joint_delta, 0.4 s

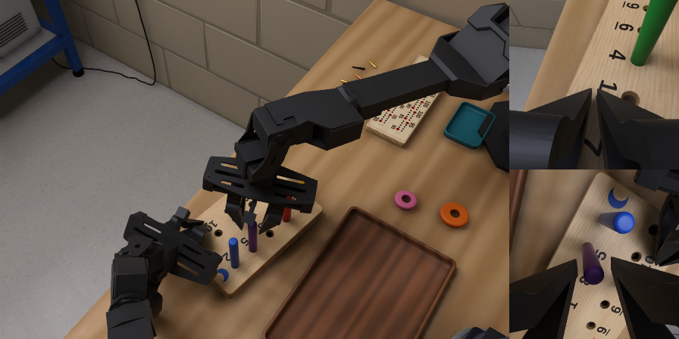R joints 59 46 43 0 84 125, 363 28 100, 6 11 -99, 91 39 10, 25. L joints 36 34 94 72 36 74, 451 50 30, 10 -76 -64, -99 -9 -5, 4. Camera 132 341 771, 34 -48 -81, -82 -58 -1

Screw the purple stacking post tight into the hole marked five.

R499519469500521025500 L500500500500500500501
